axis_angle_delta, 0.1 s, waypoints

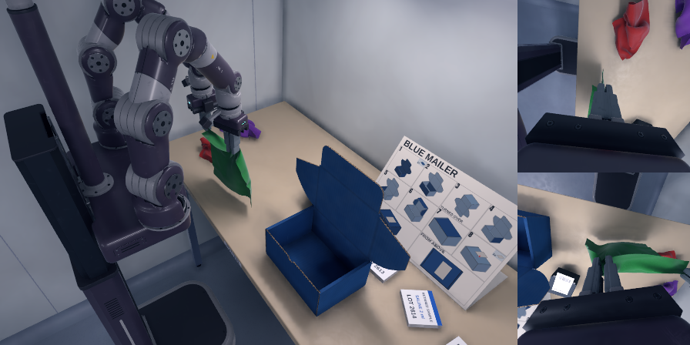R 338 -41 256, -1 -1 -100, -38 93 0, 10. L 337 148 233, -1 0 -100, 100 -1 -1, 2. Base. Camera -64 -870 951, 38 65 -66, 85 -53 -3

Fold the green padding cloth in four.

right position: -0.1 0.0 -1.1; rotation: 0.01 -0.05 1.00 6.0; gripper: 0.7
left position: 0.0 0.0 -0.4; rotation: 0.21 0.49 0.84 0.3; gripper: 0.3
base: 0.0 0.1 0.0
